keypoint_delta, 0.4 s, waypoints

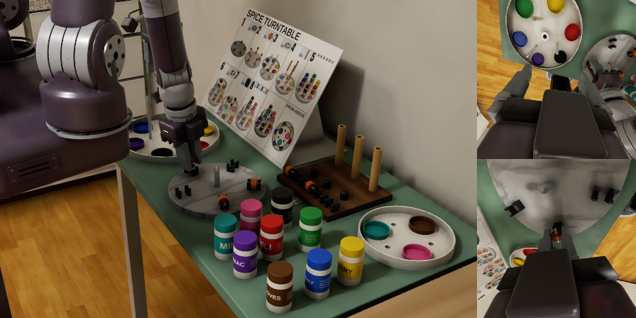R -102 655 1178, 12 98 13, -66 18 -73, 21. L -167 501 1311, 0 100 0, 61 0 -79, 94. Base. Camera 704, 0 48 88, 100 0 0

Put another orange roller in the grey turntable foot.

R499513500497502494503499501 L500500500 B500500500
